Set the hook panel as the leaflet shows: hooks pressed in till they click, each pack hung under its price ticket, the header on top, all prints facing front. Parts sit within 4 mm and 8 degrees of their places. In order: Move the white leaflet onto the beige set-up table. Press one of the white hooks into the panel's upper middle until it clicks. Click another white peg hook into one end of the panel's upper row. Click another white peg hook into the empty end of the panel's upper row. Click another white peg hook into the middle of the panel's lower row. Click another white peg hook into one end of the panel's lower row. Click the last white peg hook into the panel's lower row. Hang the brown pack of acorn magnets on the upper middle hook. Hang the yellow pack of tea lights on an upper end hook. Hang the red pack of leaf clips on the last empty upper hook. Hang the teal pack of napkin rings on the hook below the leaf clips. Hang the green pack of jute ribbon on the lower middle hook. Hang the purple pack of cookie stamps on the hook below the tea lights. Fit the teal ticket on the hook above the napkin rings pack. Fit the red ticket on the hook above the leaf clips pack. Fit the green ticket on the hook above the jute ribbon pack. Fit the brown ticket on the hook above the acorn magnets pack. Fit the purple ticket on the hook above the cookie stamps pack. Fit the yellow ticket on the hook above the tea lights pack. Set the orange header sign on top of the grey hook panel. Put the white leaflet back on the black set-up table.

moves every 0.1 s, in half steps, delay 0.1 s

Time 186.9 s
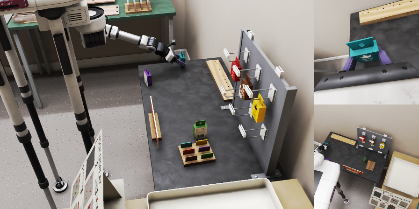C539 R529752670578561514517501402056e399685660

R503460454491506509500
R502464429486508516500
R503466408482510522500
R504462398480510523500e553414520
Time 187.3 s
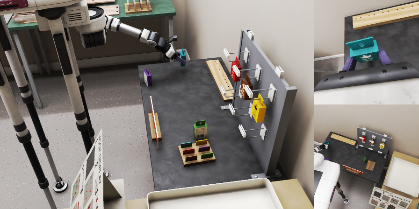C539 R530745657572569505513494401056e404672664

R506462392480512523500e562410516
R505462390482512522500
R507460391482512522500
R507462391484510522500e563444502
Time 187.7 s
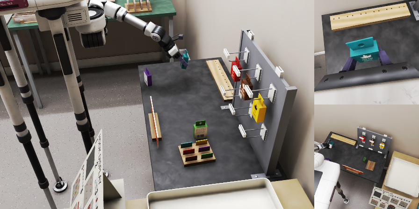C539 R531737635561579490507483402056e416657666

R506462392485510520500e566450497
R506464392487510519500
R508464393492510516500
R511466392496508513500
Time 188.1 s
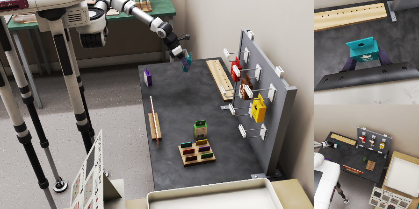C539 R533730613549585480503475403056e430648665

R514468395501508511500
R517472398506506508500
R520478401512504502500
R527484401519500494500
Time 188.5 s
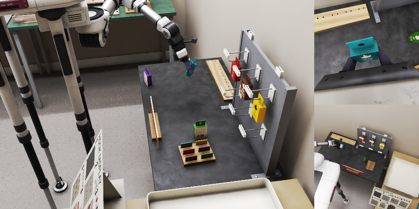C539 R536724592543588481501478402056e448644661

R535492402520498485500
R540498399519496481500e617510446
R544504401516492478500e618522436
R549506403515492473500e614532428
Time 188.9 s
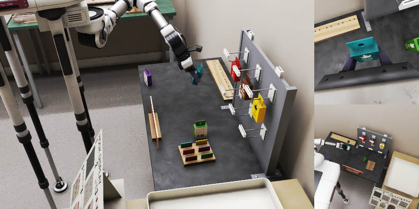C539 R544723572553584494502491400056e471646651

R551512403512490470500e609546418
R553514404511490468500e602552410
R551516410509490465500e594550403
R549518417509490467500
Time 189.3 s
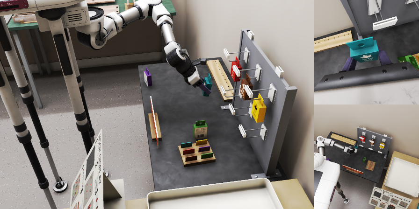C539 R555726552570571504508498400056e492655633

R542524438506492475500
R532536460503496484500
R524534485503498491500
R516530497
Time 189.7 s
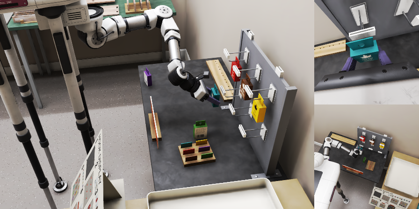C539 R562732543579561509512500401056e501664620

R508518501
hold
hold
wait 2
R504510501
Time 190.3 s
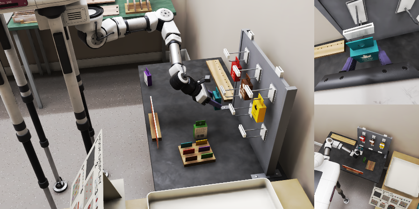C539 R563734543579561510512500401056e501665620

R509522503
R518536504
R526540504
R532530504
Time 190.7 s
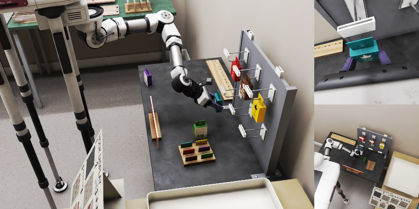C539 R566740544579561510512501401056e501669619

R535516503
R535506503
R532502504
R530502504
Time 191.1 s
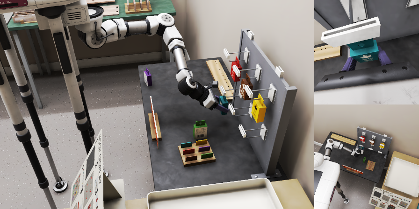C539 R573742544579561510512501401056e502670617

R528504503
R528504503
R528502503
R525502502
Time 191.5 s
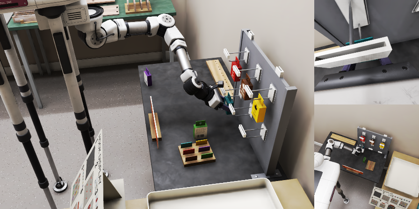C539 R579743545579561510512501401056e502671616

R518502502
R510502501
hold
hold
